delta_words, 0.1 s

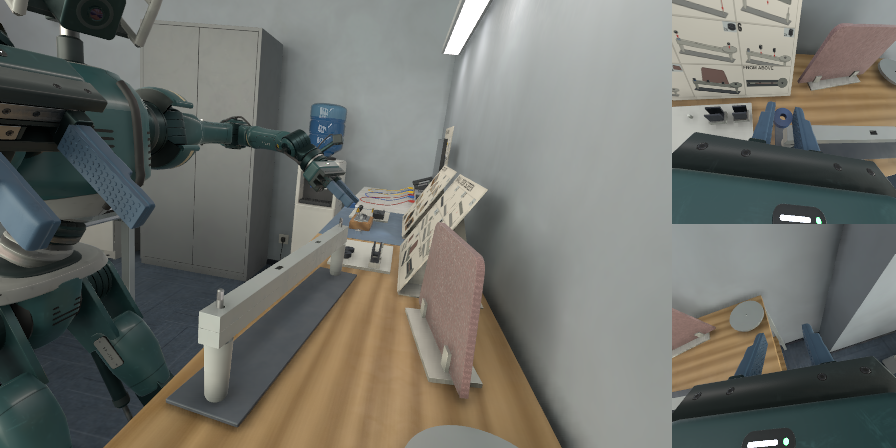R -133 56 210, 77 58 -27, -32 0 -95, 50. L 52 149 930, 73 57 -38, -46 0 -89, 25. Base. Camera 337, 2 22 97, 99 -11 0

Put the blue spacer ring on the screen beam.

R right 0 L right 2 up 9 near 30 cw 4 close 4 B500500500
